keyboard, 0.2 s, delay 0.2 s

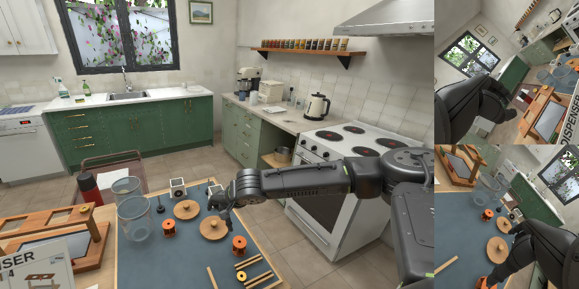R 7 476 432, 0 100 0, -64 0 77, 60, tips 13 -10 103, 13 89 104, 5 36 63, -9 34 56, -18 33 50. L -534 213 213, -7 93 37, -7 36 -93, 16, tips 13 -25 105, 20 -53 105, 5 -54 106, -8 -34 55, -18 -33 50. Base. Head -28 27. Camera 669, 0 46 89, 100 0 0

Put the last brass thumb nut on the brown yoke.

R> w1 L> w1 B -3 -1 -0.8
